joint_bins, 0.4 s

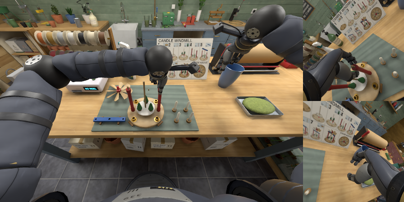R joints 105 64 -83 106 67 -95 67, 549 -359 260, 0 0 -100, 87 -50 0, 35, tips 15 22 124, 24 72 125, 6 72 125, -10 41 66, -21 39 59. L joints 97 12 -83 107 62 -94 85, 485 -64 197, 1 0 -100, -99 14 -1, 25, tips 15 -26 125, 24 -66 126, 6 -66 126, -10 -40 63, -22 -39 57. Torso joints 711. Base. Head -3 49. Camera 129 -4 520, 66 -3 -75, -5 -100 0

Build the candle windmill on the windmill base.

127 128 127 129 127 129 129 94 128 128 128 128 128 128 128 128 128 128 128 128 128 128 128 140 145 143 131 147 120 114 112 128 129 128 128 127 128 128 127 128 128 128 130 128 128 129 131 128 128 128 128 128
